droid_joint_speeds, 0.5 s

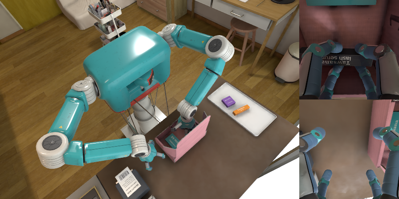R joints 101 64 -102 115 104 -59 21, 421 -197 872, -1 15 -99, 72 68 10, 95, tips 0 -55 123, 54 0 123, 0 54 123, -54 0 123. L joints 109 28 -111 101 104 -53 129, 405 51 805, 0 1 -100, -72 -70 -1, 29, tips 0 22 124, 23 0 123, 0 -21 123, -23 0 123. Torso joints 367. Base. Camera 690 -262 1739, -51 25 -82, 61 78 -14

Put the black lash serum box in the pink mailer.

[-0.01, -0.01, 0.00, 0.00, 0.00, 0.00, 0.00, 0.24, 0.000, 0.000, 0.000, 0.000, 0.000, 0.000, 0.000, 0.000, 0.000, 0.000, 0.000, 0.000, -0.10, -0.06, -0.05, -0.06, -0.10, 0.06, 0.04, 0.78, 0.000, 0.009, 0.003, 0.010, -0.002, 0.004, 0.000, -0.011, 0.004, -0.012, -0.002, 0.004, 0.003, 0.000, 0.000, 0.000]
